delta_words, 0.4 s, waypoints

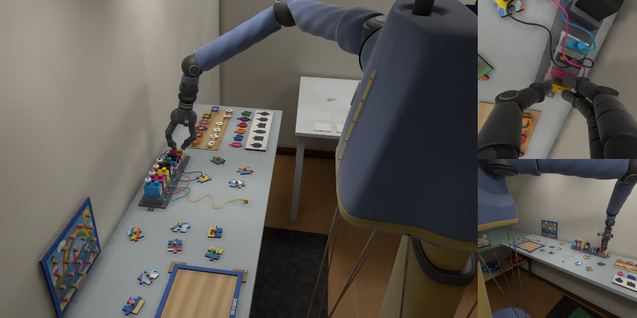R -248 958 1641, -20 98 -5, -97 -21 -15, 17, tips 0 -21 177, 15 19 177, -15 19 178. Base. Camera 1842, 1 53 85, 100 -1 0

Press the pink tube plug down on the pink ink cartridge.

R up 7 tipaway 1 open 1t500500500i500500502m500500500 B500500500
